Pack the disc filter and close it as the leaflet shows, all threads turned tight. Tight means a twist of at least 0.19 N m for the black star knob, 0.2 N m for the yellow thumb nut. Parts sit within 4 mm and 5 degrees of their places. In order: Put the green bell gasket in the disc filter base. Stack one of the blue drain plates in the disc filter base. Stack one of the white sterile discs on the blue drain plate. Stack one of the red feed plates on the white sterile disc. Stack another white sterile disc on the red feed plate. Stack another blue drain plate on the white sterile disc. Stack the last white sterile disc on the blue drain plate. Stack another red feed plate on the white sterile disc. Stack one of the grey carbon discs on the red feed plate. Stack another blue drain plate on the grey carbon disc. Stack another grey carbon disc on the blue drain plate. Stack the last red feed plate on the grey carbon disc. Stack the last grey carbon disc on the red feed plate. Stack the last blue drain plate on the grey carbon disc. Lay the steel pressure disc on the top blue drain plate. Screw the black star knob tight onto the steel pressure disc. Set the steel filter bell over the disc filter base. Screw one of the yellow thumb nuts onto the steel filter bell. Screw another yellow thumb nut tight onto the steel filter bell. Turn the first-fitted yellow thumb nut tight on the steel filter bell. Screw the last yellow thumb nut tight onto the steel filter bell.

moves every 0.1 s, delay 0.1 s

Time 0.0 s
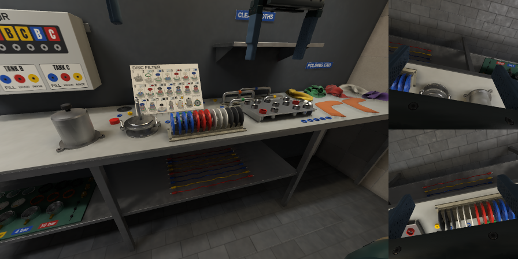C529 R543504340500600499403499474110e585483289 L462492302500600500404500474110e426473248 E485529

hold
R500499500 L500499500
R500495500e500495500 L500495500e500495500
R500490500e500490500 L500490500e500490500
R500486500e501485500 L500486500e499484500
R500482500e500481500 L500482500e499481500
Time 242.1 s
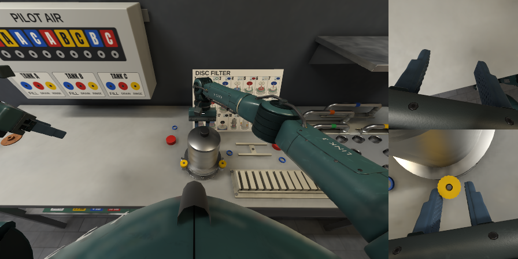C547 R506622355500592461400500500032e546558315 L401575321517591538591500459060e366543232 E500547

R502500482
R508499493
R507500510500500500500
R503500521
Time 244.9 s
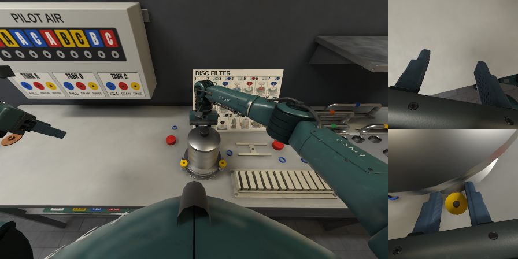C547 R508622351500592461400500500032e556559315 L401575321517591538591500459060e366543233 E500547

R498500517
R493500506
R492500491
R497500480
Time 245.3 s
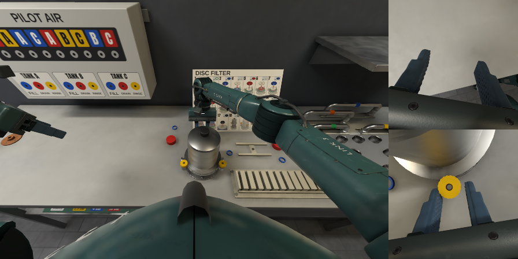C547 R506622355500592461400500500032e547558315 L401575321517591538591500459060e366543232 E500547

R503500482
R507499493
R507500511
R503500521
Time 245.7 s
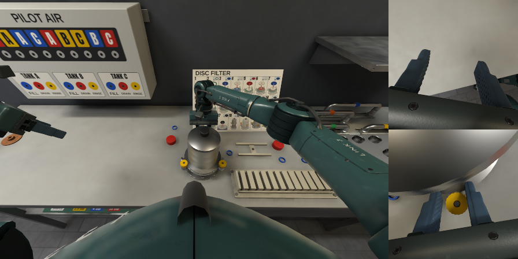C547 R508622351500592461400500500032e556559315 L401575321517591538591500459060e366543233 E500547

R498500517
R492500505
R492500490
R496500480
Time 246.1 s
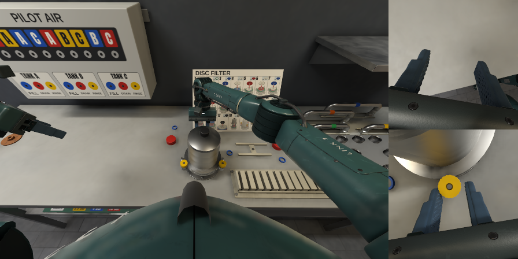C547 R507622355500592461400500500032e546558315 L401575321517591538591500459060e366543232 E500547

R502500482
R507500493
R508500510
R503500520
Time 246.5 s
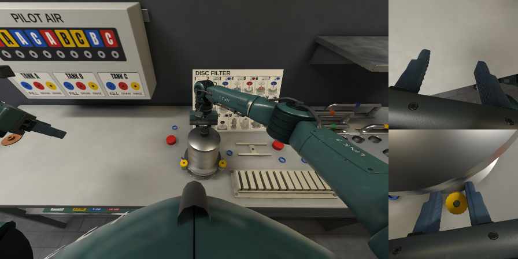C547 R508622351500592461400500500032e556559315 L401575321517591538591500459060e366543233 E500547

R498500517
R492500506
R492500490
R497500480
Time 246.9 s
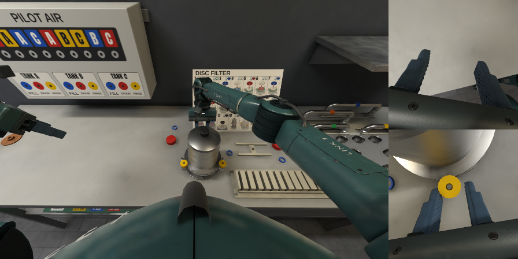C547 R506622356500592461400500500032e546558315 L401575321517591538591500459060e366543232 E500547

R502500482
R507499493
R507500510
R503500521
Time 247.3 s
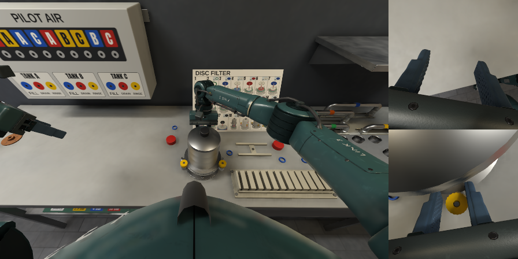C547 R508622351500592461400500500031e557559315 L401575321517591538591500459060e366543233 E500547

R497500517
R493500506
R492500490
R497500480
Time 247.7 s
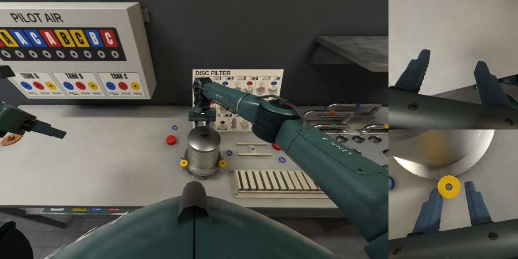C547 R506622355500592461400500500032e546557315 L401576321517591538591500459060e366543232 E500547

R502500482
R507500492
R508500505
R504500512
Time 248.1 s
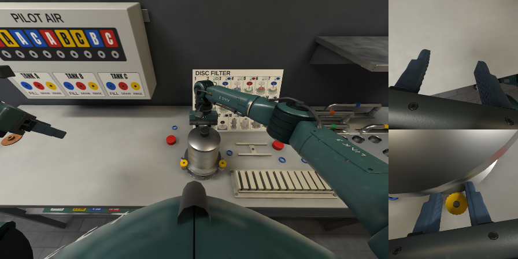C547 R508622350500592461400500500031e557559315 L401575321517591538591500459060e366543233 E500547

R500500511
R498500506
hold
hold
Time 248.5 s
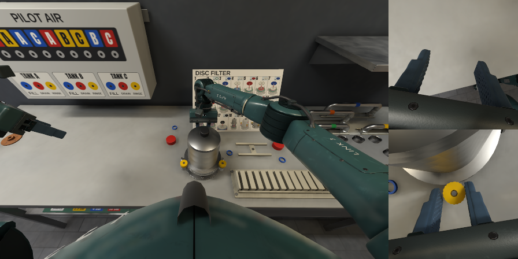C547 R507622354500592461400500500031e552558315 L401575321517591538591500459060e366543232 E500547

hold
R500500500500497500505
R500500500500492500500
R499500500500485500500
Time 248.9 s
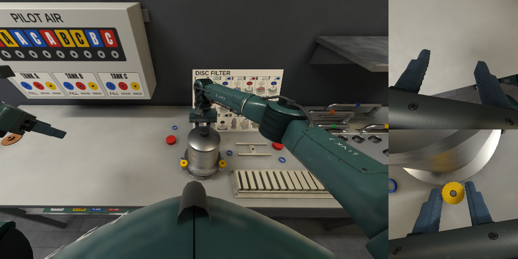C547 R507622354501592461400500497036e551558315 L401575321517591538591500459060e366543232 E500547

R500500500500479500500
R500500500500476500500
R500500500500476500500
R500500500500481499500
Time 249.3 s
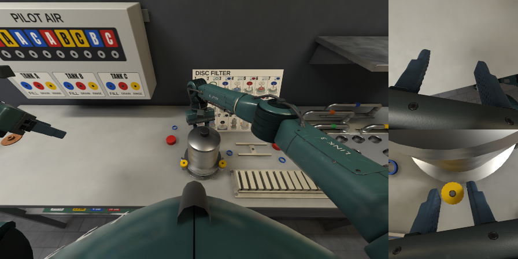C547 R507622354512592463406500467036e546557315 L401575321517591538591500459060e366543232 E500547

R500499500500489499464
R500500500500495500500
hold
hold
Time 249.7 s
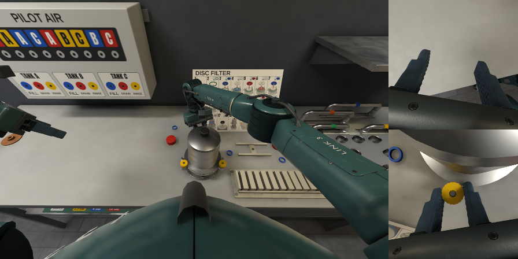C547 R507622354519592466412500453027e543556314 L401575321517591538591500459060e366543233 E500547

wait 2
R499500500500503500500
R499500500500506500500
R499500499500512500500
R499500499500517500500
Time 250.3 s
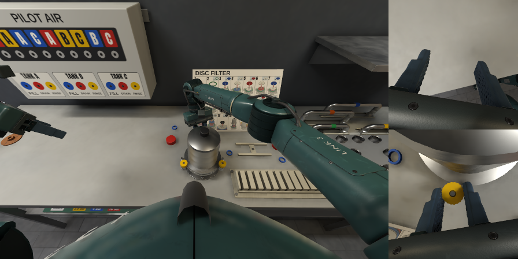C547 R507622354517592465409500458026e543557314 L401575321517591538591500459060e366543233 E500547

R499500499500519500500
R499500500500520500500
R499500500500520500500
R499500500500518500500
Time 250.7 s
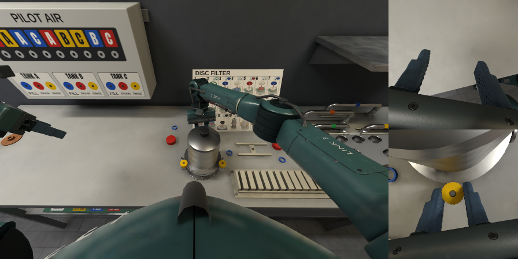C547 R507622354506592461401500485026e547557315 L401575321517591538591500459060e366543233 E500547

R499500500500514500500
R499500500500509500500
hold
hold
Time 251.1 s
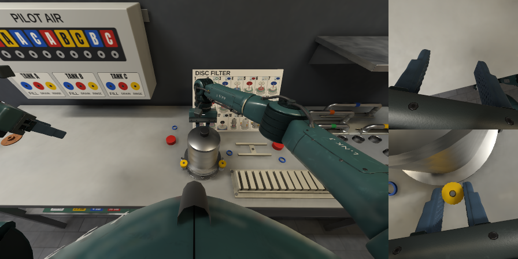C547 R507622354499592461400500503026e551558315 L401575321517591538591500459060e366543232 E500547

R499500500500504500500
R499500500500508500500
R499500500500513500500
R499500500500518500500
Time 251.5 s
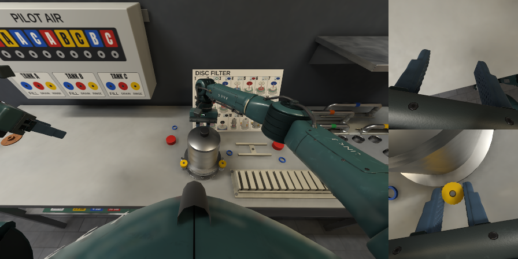C547 R507622354496592461401500511026e553559315 L401575321517591538591500459060e366543232 E500547

R499501500501521501500
R499501500501522501500
R499501500500522500500
R499501500500521500500e518509496
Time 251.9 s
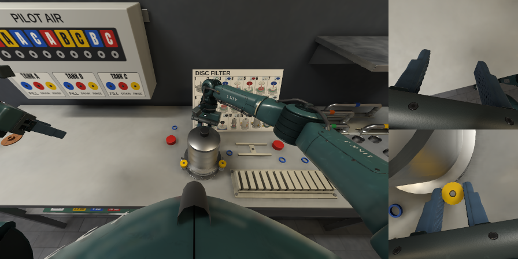C547 R507622353484592465408500540027e561560315 L401575321517591538591500459060e366543233 E500547

R499500501500517500500
R500500501500511500500
R500500501500505500500
hold
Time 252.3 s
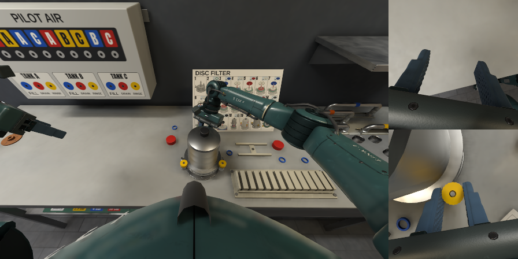C547 R507622354478592468418500558026e567563314 L401575321517591538591500459060e366543233 E500547

hold
R499500500500501500510
hold
hold
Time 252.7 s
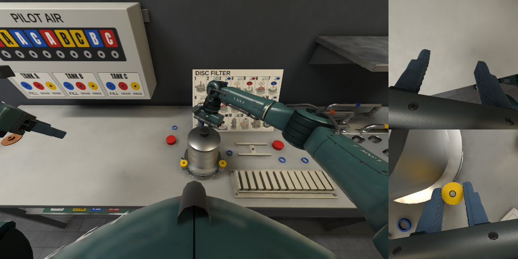C547 R507622354477592468419500559031e567563314 L401575321517591538591500459060e366543232 E500547

hold
R501501500500497500500
R501501500500492500500
R500500500500485500500
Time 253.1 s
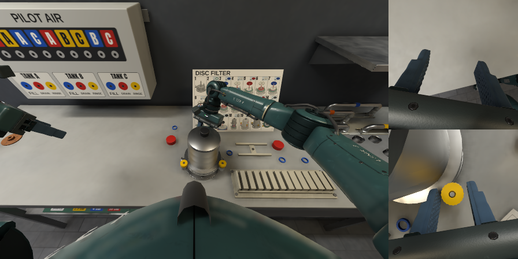C547 R507622354478592468417500556036e567563314 L401575321517591538591500459060e366543233 E500547

R500499500500477500500
R501500500500471500500
R501500500500469500500
R500500500500473500500
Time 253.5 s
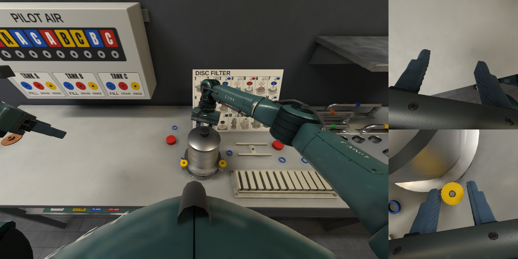C547 R507622354490592462403500524036e559561315 L401575321517591538591500459060e366543232 E500547

R500499500500481500500
R500500500500489500500
hold
hold
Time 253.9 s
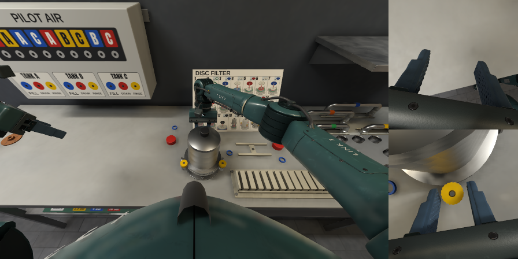C547 R507622354500592461400499500036e551559315 L401575321517591538591500459060e366543233 E500547

R501500500
hold
hold
R497500493500500500495
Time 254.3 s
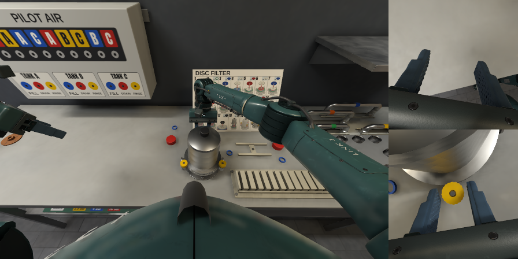C547 R507622354500592461400500500036e551559315 L401575321517591538591500459060e366543233 E500547

R495500487
R501500490
R507500497
R507501511
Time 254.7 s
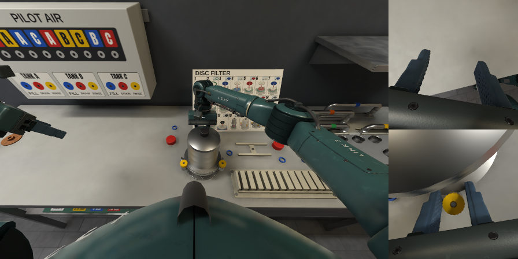C547 R507622350500592461400500500031e555560315 L401575321517591538591500459060e366543232 E500547

R503501521
R497500518
R492499506
R492499490
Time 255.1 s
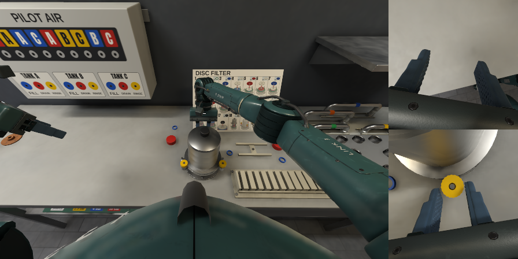C547 R507622356499592461400499500031e548558315 L401576321517591538591500459060e366543232 E500547

R497500480
R502500482
R507500492
R507500505
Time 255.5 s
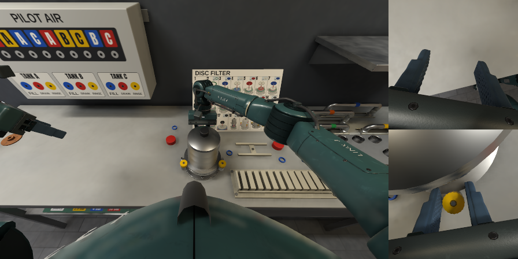C547 R507622350500592461400500500031e555560315 L401575321517591538591500459060e366543233 E500547

R504500511
R500500510500500499500
R497500506
R497500502
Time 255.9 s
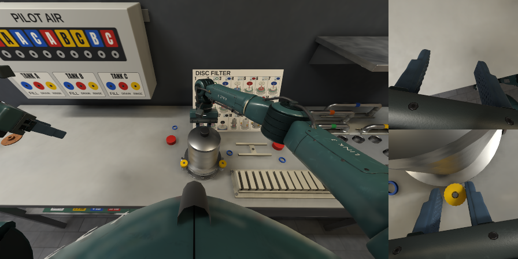C547 R508622353500592461400500500031e553559315 L401576321517591538591500459060e366543232 E500547

hold
hold
hold
R500500500500497500505
R500500500500492500500
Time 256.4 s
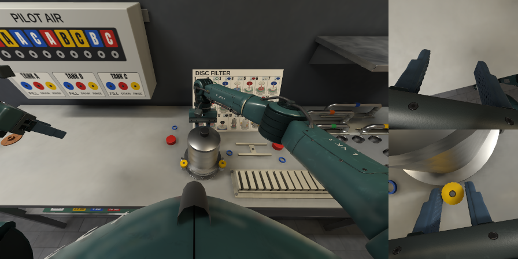C547 R507622353500592461400500499031e551559315 L401575321517591538591500459060e366543232 E500547

R500500500500485500500
R500500500500479500500
R500500500500476500500
R500500500500476500500
